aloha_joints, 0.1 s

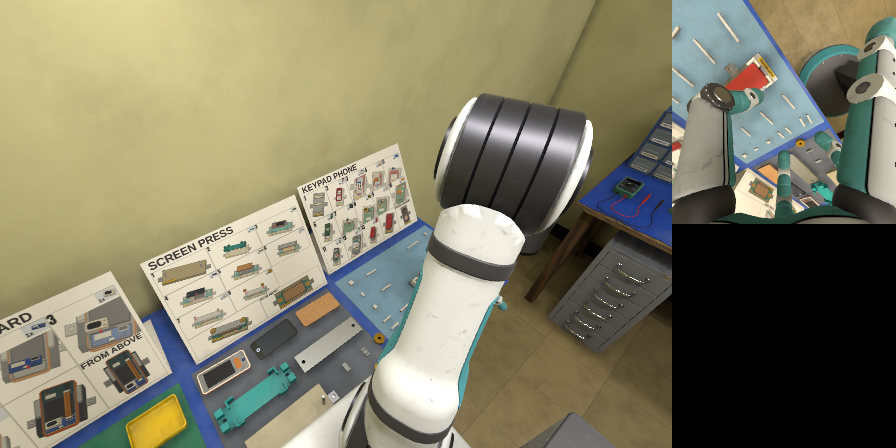R joints 67 15 123 0 42 -158, 229 -395 168, 0 0 -100, -2 100 0, 84, tips 0 -50 147, 111 -36 131, 29 40 146, -29 41 146, -113 -36 129. Torso joints 740. Base. Camera 7 135 850, 58 -43 -69, -60 -80 0
[1.168, 0.266, 2.148, 0.000, 0.725, -2.756, 0.53, 0.000, -0.050, 0.147, 0.111, -0.036, 0.131, 0.029, 0.040, 0.146, -0.029, 0.041, 0.146, -0.113, -0.036, 0.129, 0.740, 0.000, 0.000, 0.000]

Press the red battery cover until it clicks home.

done
